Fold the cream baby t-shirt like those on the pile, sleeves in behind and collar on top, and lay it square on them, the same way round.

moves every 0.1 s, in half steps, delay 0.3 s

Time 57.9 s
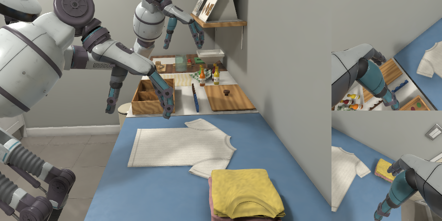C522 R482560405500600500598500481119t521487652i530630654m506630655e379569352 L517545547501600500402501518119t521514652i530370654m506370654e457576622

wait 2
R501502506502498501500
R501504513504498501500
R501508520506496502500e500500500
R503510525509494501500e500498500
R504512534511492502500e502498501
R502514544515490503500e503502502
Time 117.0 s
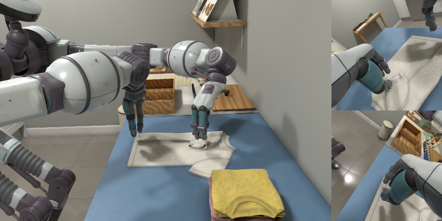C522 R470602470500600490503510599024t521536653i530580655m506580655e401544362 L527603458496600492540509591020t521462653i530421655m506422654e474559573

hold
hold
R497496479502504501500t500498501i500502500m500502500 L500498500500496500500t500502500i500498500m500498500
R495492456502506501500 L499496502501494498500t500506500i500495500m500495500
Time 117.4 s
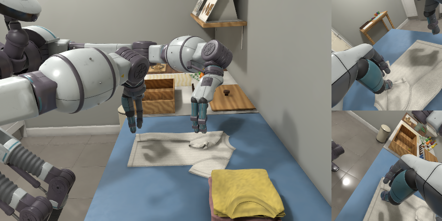C522 R470599468500600493503507600024t521536653i530580655m506580655e400544361 L526599458496599490534510593020t521462653i530421655m506422654e474559575

R493490441503508499500t500498500 L498494503503494499500t500505500m500495500
R493492438501508498500e449496472 L495494504503494499500
R495492435500508500500e450492475 L495494504503494499500
R499488432502508501500 L494494506503494499500
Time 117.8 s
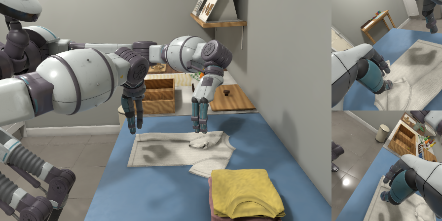C522 R470598463499600494506506600028t521534654i530582655m506582655e394545358 L526598458497600491532510594027t521466653i530418655m506418654e474558576

R502488430502510501500 L491492506503492499500
R505492427502510501500 L488496507503492499500
R513492425500510500500 L483494508503492499500
R522492426501512498500e467500485 L477494509503492499500
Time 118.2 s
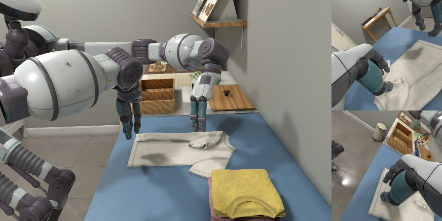C522 R469596449500600495512505599028t521533653i530582655m506582655e383545353 L525597459498600493528508596031t521467653i530417655m506416654e473556579

R531494430500512500500e479496491 L470494509503490499500e497484534
R540494431500514500500e491498496 L465496510503490499500e495478537
R552492434500514500500e502498501 L459490509503490499500
R559500438500516500500e517502506 L449502512504490501500
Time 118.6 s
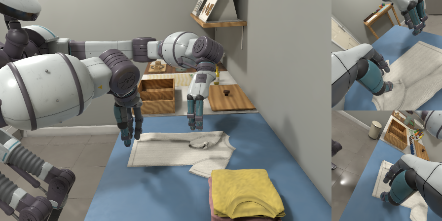C522 R472595434500600497520503598028t521533653i530582655m506582655e377546350 L521596461499600495522506597031t521467653i530417655m506416654e473555585

R570500448498516499500e527498510 L443500506504490501500
R577504455498516499500e538496515 L440502504504490501500
R579502466498516499500e543496518 L434504495504490501500
R580502473498516499500e548496522 L433504490504490501500
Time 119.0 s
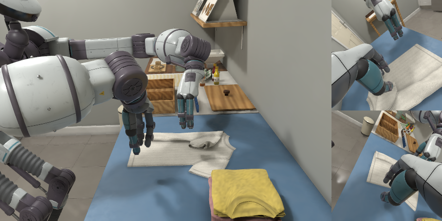C522 R483593420499600497530503595028t521533653i530582655m506582655e379545351 L512595463500600497514503599031t521467653i530417655m506416654e471550593

R579502485498514499500e555500526 L429508480
R575506494498512499500e552500527 L429512473502496501500
R572508506498510499500e551500528 L432516465
R566508512499510497500e551498528 L435516460502498501500
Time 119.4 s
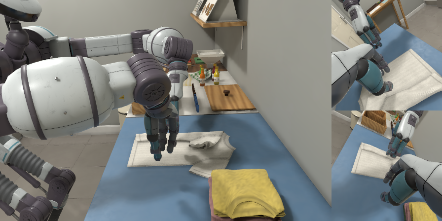C522 R499594413498600498540503591028t521533653i530582655m506582655e389545355 L499596462500600500507500600031t521467653i530417655m506416654e471546596

R558510516499510497500e545498527 L440518456502498501500
R551514517499510497500 L445520457
R545518519499510497500 L453520458500498500500
R536524518498508499500 L462522463501498498500
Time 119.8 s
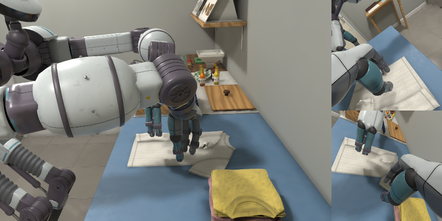C522 R513595414498600498547503588028t521533653i530582655m506582655e399545361 L485599455500600502505498600031t521467653i530417655m506416654e472545591

R531528515498506499500 L471522467
R523530512 L476522470500498500500
R518532509 L483522475
R512532508 L488522478
